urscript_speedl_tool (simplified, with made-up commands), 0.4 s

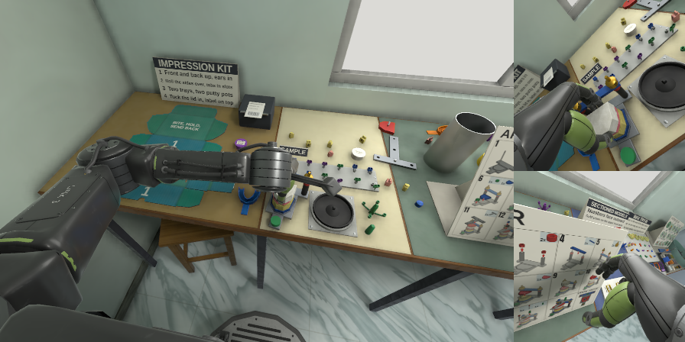R 782 361 215, -1 100 0, 78 0 63, 70, tips 15 4 124, 24 89 126, 6 90 125, -10 40 66, -22 39 59. L 68 475 330, 0 100 1, -32 0 -95, 42, tips 15 -17 124, 23 -74 125, 7 -74 125, -10 -43 56, -22 -42 51. Base. Camera 560, 0 77 64, 100 0 0

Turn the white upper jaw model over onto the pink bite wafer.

right: speedl(in_tool([0.000, 0.000, 0.000, 0.00, 0.00, 0.00]), a=5)
right: rq_move(67)
right: set_thumb([0.000, 0.000, 0.000])
right: set_index([0.000, 0.000, 0.000])
right: set_middle([0.000, 0.000, 0.000])
right: set_ring([0.000, 0.000, 0.000])
right: set_little([0.000, 0.000, 0.000])
left: speedl(in_tool([0.000, -0.003, 0.001, 0.00, 0.00, 0.00]), a=5)
left: rq_move(182)
left: set_thumb([0.000, 0.000, 0.000])
left: set_index([0.000, 0.000, 0.000])
left: set_middle([0.000, 0.000, 0.000])
left: set_ring([0.000, 0.000, 0.000])
left: set_little([0.000, 0.000, 0.000])
set_base([0.000, 0.000, 0.000])
